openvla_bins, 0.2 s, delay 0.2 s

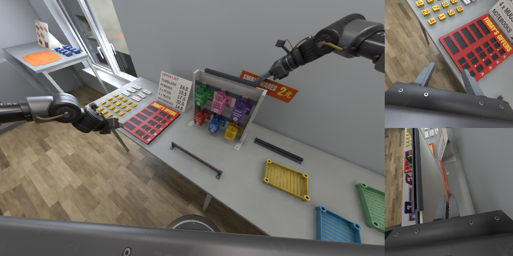R 320 -235 625, -54 23 81, 56 -62 55, 3. L -420 -6 693, -11 11 99, 98 -15 13, 66. Base. Camera 690, 0 -65 -76

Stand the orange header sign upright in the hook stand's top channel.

94 107 114 125 134 123 1 128 128 128 128 128 128 154 128 128 128
